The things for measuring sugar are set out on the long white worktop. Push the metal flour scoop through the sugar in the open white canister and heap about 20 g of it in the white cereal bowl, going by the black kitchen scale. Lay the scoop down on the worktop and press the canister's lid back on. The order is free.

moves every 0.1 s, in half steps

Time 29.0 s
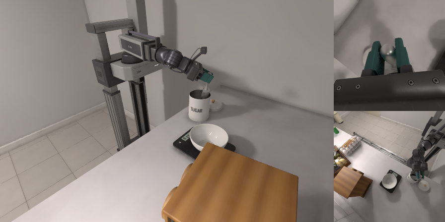C533 R548582440587548493490504401022e491559464

hold
hold
R506514498502502508500
R512528498504502518500
R516536496506500524500
R514536496506500526500
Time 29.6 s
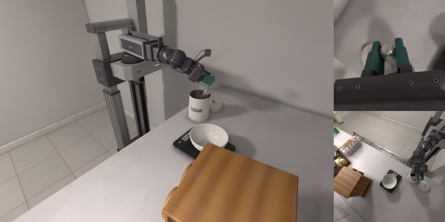C533 R549586440583555494489505401022e494559463

R512536496506500526500
R512536496508500526500
R512534496508500526500
R512532496506500526500
R510524498504500522500
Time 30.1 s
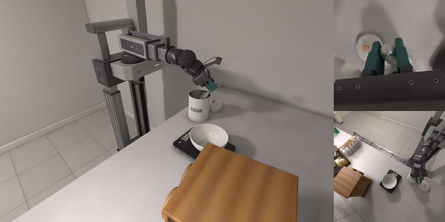C533 R552594439569572498488508401022e504559459

R508518498504500516500
hold
hold
hold
hold
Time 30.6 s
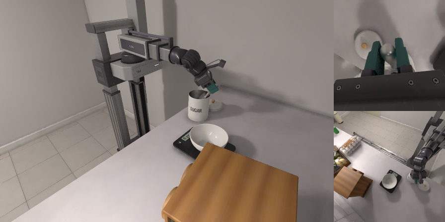C533 R553597439562578499487510401022e507559458

hold
R504492498e504490500
R504476498e504474500
R502458500e502458500
R500442502e496452500
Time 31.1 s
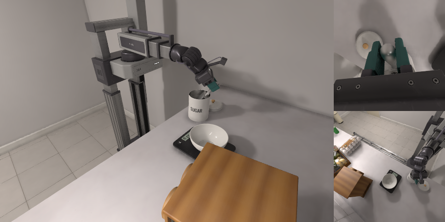C533 R554594439562579499487509401022e507555458

R500436502e494450502
R500440500e496452500
R498442500e496452500
R498442500e498452500
R500444500e500452500
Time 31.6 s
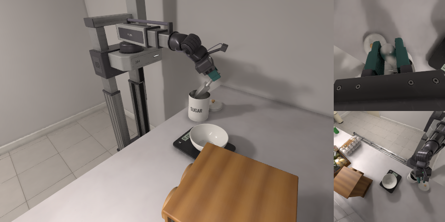C533 R554581439564577499487510401022e506542458

R500448500e502452500
R500460500e506454498
R500476500e506472500
hold
hold
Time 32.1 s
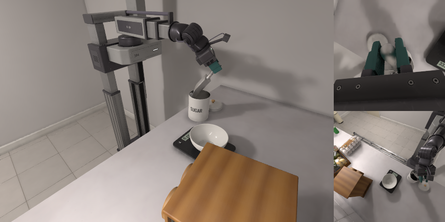C533 R554571439562578499487509401022e507533458

hold
hold
hold
hold
R506508498502500508500
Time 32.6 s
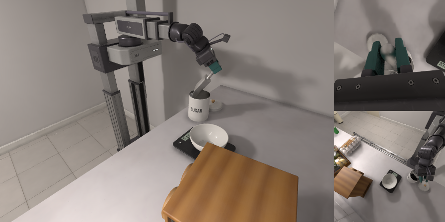C533 R554572439562578499487509401022e507533458

R516516496504500518500
R530526496508496528500
R538528496508492532500
R542528504508484534500
R542522512506476532500
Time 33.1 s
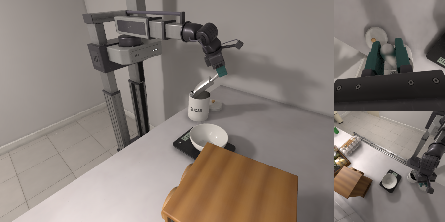C533 R560576438546589505489512401022e522533453

R540518522504472530500
R538514526504472528500
R534512528502472528500
R532510526500472528500
R530508500500476526500
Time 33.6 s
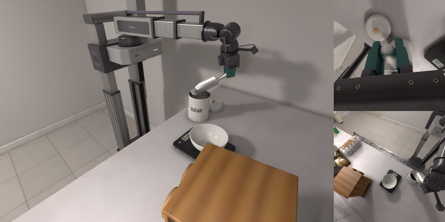C533 R570581444517597516511514402022e543533452

R530504464500482520500
R534502424500490514500
R533500398
R527500386
R519500384498500498500
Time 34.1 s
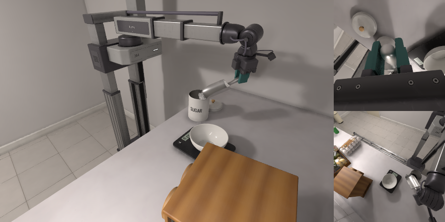C533 R578581426505598517518516403022e557533434

R505500382500500492500
R491498384500500484500
R481494386502502478500
R477490396502502474500
R472486414504500468500
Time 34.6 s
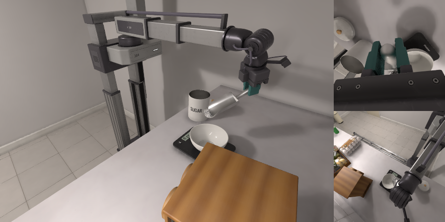C533 R576580398519596519520515403022e551533408

R466482434504500464500
R460476446504500462500
R456472454504500460500
R452468466504500460500
R448464480504502460500
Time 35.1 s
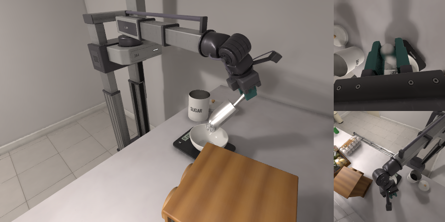C533 R567574384550584522524511404022e529533395

R444460490506500460500
R442456494506500460500
R440452492506500460500
R440452492504500462500
R448456494504500468500
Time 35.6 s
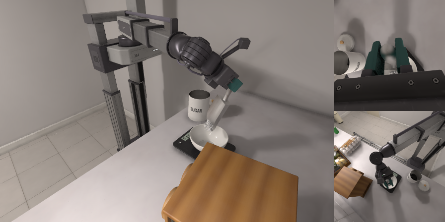C533 R552563382575561525527506404022e505533393

R462466496504500476500
R482482498502500488500
hold
hold
R500500500500500500500
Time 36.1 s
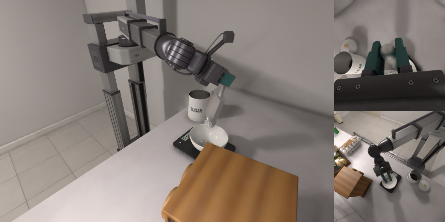C533 R547559382582552525527504404022e498533392

hold
hold
hold
hold
hold
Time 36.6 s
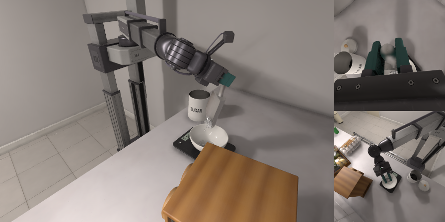C533 R547559381582552525527504404022e498533392

hold
hold
hold
hold
hold
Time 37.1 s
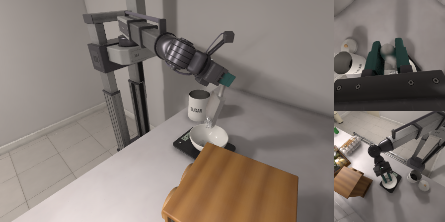C533 R547559382582552525527504404022e498533392

hold
R500502500
R500512500e500514500
R500530500e500530500
R500548500e500544500
R500558500e502548500
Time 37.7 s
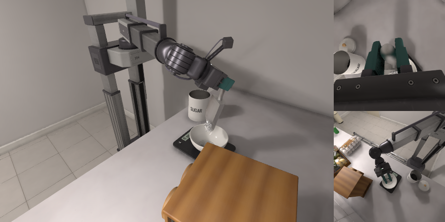C533 R547564381582552525527504404022e498538392

R500560502e504548500
R500558502e502548500
R500550500e500548498
R500534500e496542498
hold
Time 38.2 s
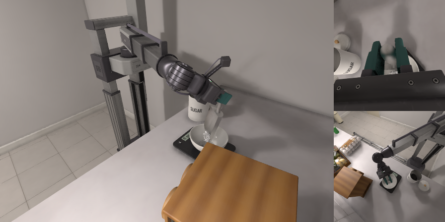C533 R547576382581552525527504404022e498550393

R498502500
hold
hold
hold
R482484498502500488500
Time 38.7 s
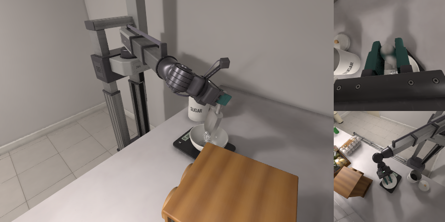C533 R547576382582552525527504404022e498551393

R462466496504500476500
R450454494504500470500
R450452494504500470500
R450452494504500470500
R450452494504500470500
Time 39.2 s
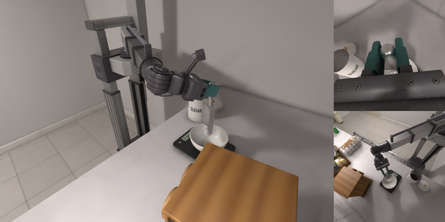C533 R535565380592529526528500404022e484551391

R450450494502500468500
R452448494504498468500
R452448494504498468500
R452448494504500470500
R454448496504500470500
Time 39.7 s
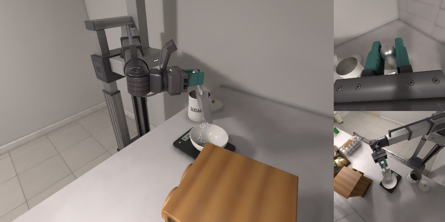C533 R523553379596504527527495404022e472551390

R458452496504500472500
R472468496502500480500
hold
hold
hold
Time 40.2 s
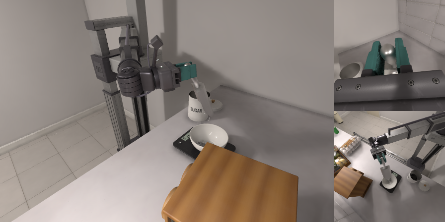C533 R518547378596493527527493404022e466551390

R500500500
hold
hold
hold
hold
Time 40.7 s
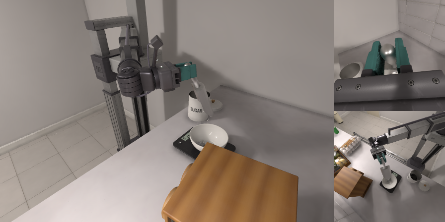C533 R518547378596493527527493404022e467551390

hold
hold
hold
R500500524
R502500552500498500500
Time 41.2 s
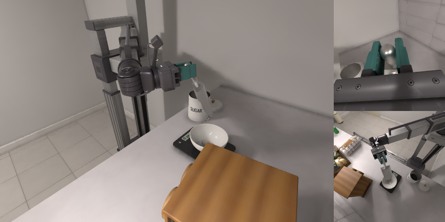C533 R518548381596493527527493404022e466551391

R504500588
R507502610500496500500
R507502622502496502500
R507502624502496502500
R507502622500496502500
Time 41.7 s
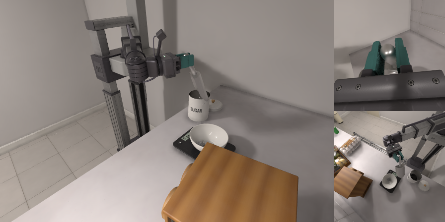C533 R519548406595494529529495404022e467551416

R507504624500494500500
R507504624500494500500
R507506620500496502500
R519518604498496512500
R532534580496498522500
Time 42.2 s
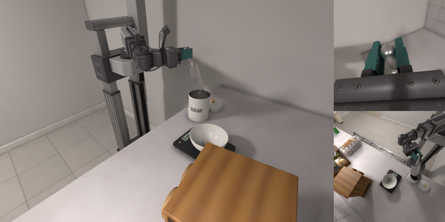C533 R522550436595497532532495405022e468551444

R548550548494498530500
R558558526492500534500
R566564516492500538500
R570566514492500538500
R566564512492500538500
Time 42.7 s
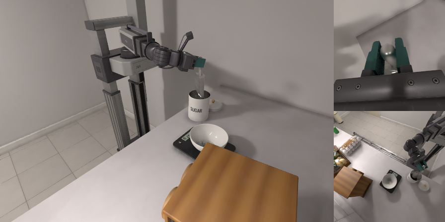C533 R537564444591526533534499406022e481551451

R558560510492500536500
R544550508494500530500
R530536506494500522500
R516520502496502512500
hold
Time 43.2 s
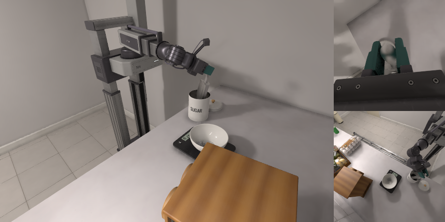C533 R547575446582548530533502406022e493551452

R500500500500500502500
hold
hold
hold
hold
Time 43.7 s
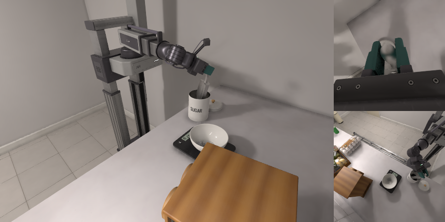C533 R547575446582549531534503406022e494551452

hold
R500506500e500506500
R500520500e500520500
R500534500e500534500
R500540500e500542500
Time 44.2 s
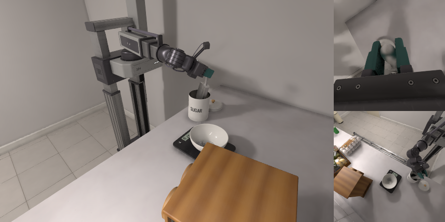C533 R547579446582549531534503406022e494554452

R500534500e500534500
R500518500e500518500
hold
hold
hold
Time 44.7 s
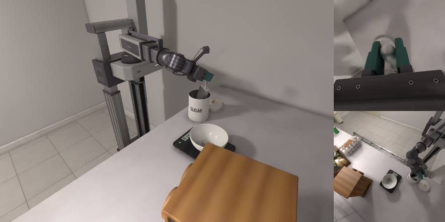C533 R547582446582548531534502406022e494559452

R506514500498500510500
R514526502496502518500
R518534502496502524500
R514534504494500524500
R512536502494500526500
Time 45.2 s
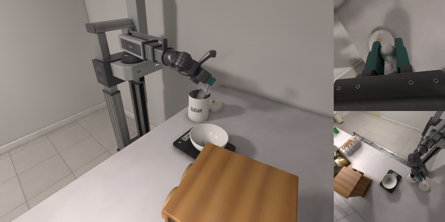C533 R550589446573562528533505406022e499559453

R512534504494500526500
R514534502494500526500
R512530502494500526500
R510526502496500522500
R508518502496500516500
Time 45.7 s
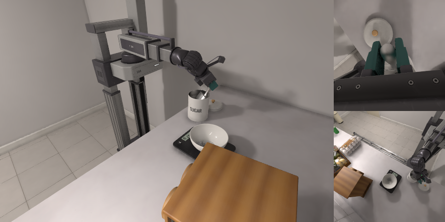C533 R553596447559576525531507405022e508559454

R504510500498500508500
hold
hold
hold
R502500500
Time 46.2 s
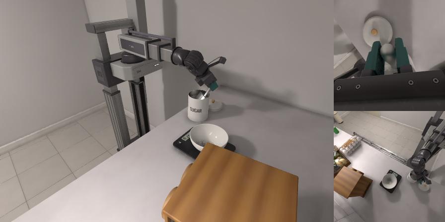C533 R553597447557578525531508405022e510559454

R502492500e502490500
R502476500e502476500
R500458500e500460498
R500442500e498452498
R500438500e494450498
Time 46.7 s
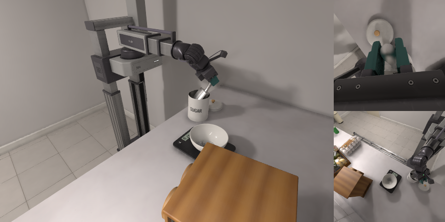C533 R553589447557578525531508405022e510552454

R500440500e496452498
R500440500e498452498
R500442500e498452498
R500442500e500452500
R500448500e500452500
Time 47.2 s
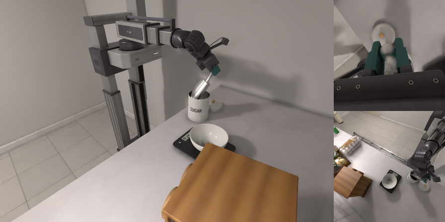C533 R554576447558577525531508405022e509539454

R500460500e504456502
R500476500e504472502
hold
hold
hold
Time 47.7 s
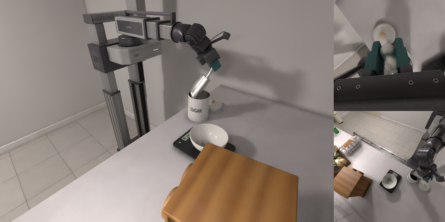C533 R554572447557579525531507405022e510533454

hold
R506508502498500508500
R516516504496500518500
R532526506494502528500
R542532506494502536500
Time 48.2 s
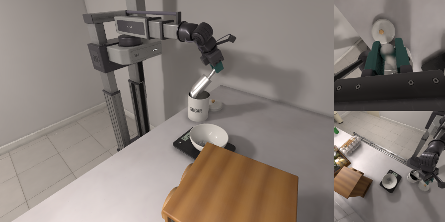C533 R558575448546586522529509405022e516533455

R548532504492504540500
R550528502492508540500
R550520500492510538500
R548516494494508538500
R544512470496506534500
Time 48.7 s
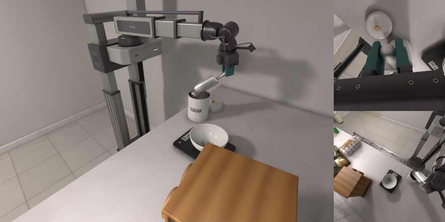C533 R570581447515598515520512403022e540533456

R540508442496506528500
R538504412498504518500
R533500394498502510500
R529500382
R521500382500500498500
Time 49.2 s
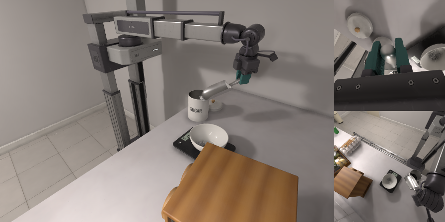C533 R578582423504599513516513402022e557533436

R507500382502500490500
R491498382502500484500
R481494386502500478500
R477492394502500474500
R472488416502500468500
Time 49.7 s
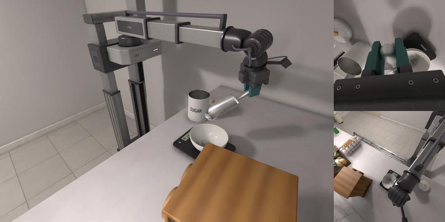C533 R576580395521596516518512402022e551533409

R466482436504500462500
R460476450504500460500
R458470454504500460500
R454466464504500458500
R448462478506500458500
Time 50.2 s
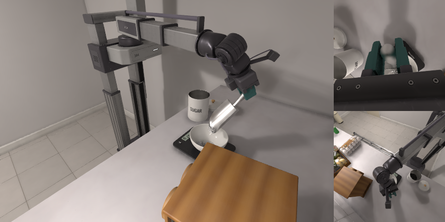C533 R567574384550585519522508403022e529533396

R444460490506500460500
R442456494506500460500
R440450494504500460500
R438448492504500460500
R448456494504500468500
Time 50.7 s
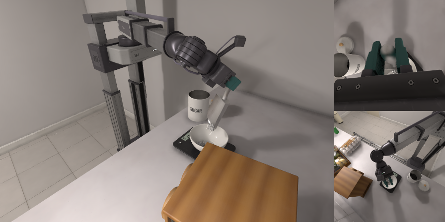C533 R552563382576561521524504403022e505533394

R462468496504500476500
R480482498502500486500
hold
hold
hold
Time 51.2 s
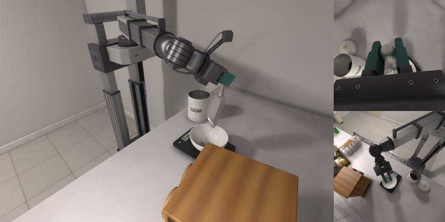C533 R547558381583552522524503403022e497533394

hold
hold
hold
hold
hold
